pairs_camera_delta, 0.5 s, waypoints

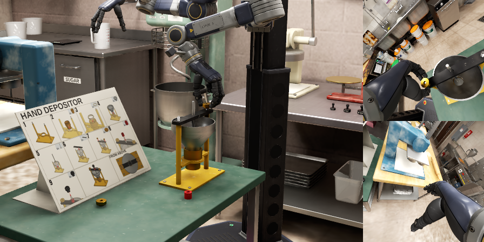R -284 -365 2205, 0 97 26, -89 11 -43, 96, tips 15 -12 123, 21 106 124, 4 106 125, -13 107 122, -28 104 102. L 82 -58 1783, -1 97 26, -87 -13 47, 26, tips 15 -26 124, 24 -68 125, 6 -68 125, -10 -40 66, -21 -39 59. Base. Camera 1419, 0 -97 -26

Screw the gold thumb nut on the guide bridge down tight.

R: position x=+1 y=+0 z=+0 thumb thumb_x=+0 thumb_y=+0 thumb_z=+0 | L: position x=+1 y=+0 z=-1 rotation rx=+0.0 ry=+19.8 rz=+5.2 grip=-19 thumb thumb_x=+1 thumb_y=-12 thumb_z=-2 index index_x=+0 index_y=+5 index_z=-1 middle middle_x=+0 middle_y=+4 middle_z=-1 ring ring_x=+0 ring_y=+0 ring_z=-2 little little_x=+0 little_y=+0 little_z=-3 | base forward=+0 left=+0 turn_left=+0.0
